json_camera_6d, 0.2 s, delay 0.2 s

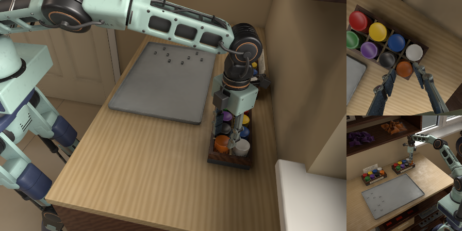R 146 54 733, 0 72 69, 55 58 -60, 50. Base. Camera 637, 3 -73 -69
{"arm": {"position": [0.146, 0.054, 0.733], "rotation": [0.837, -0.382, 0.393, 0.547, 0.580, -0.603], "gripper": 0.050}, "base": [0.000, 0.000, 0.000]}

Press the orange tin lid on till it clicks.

{"arm": {"position": [0.152, 0.049, 0.733], "rotation": [0.833, -0.446, 0.326, 0.547, 0.579, -0.605], "gripper": 0.020}, "base": [0.000, 0.000, 0.000]}
